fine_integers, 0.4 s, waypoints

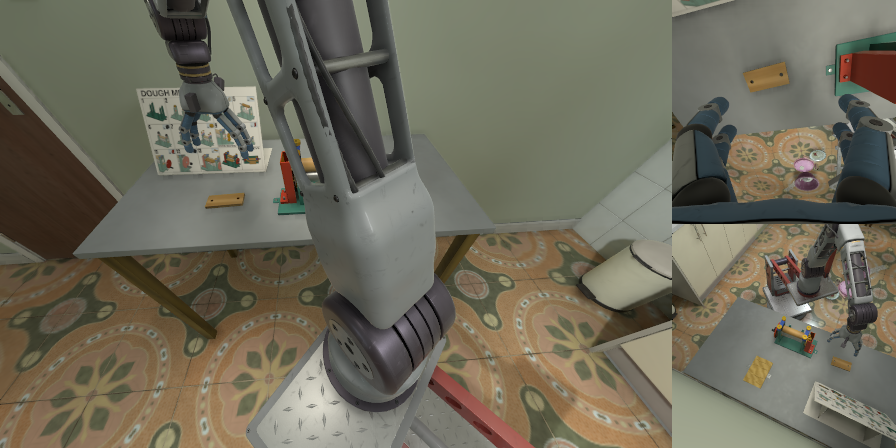R 858 -106 197, 5 5 -100, -83 -56 -7, 123, tips 19 -70 147, 18 69 147, -18 69 147, -18 -69 147. Base. Head -51 47. Camera 291 128 480, 43 -53 -73, -78 -62 0
85783,-10591,19665,-27129,14467,-342,12306,1889,-6962,14666,1842,6945,14696,-1842,6930,14672,-1842,-6899,14673,0,0,0,-8976,8175

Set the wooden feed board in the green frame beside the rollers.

89904,-6616,4910,-29173,11637,28,12279,1883,-6952,14670,1842,6937,14703,-1842,6945,14713,-1842,-6955,14711,0,0,0,-8947,8174
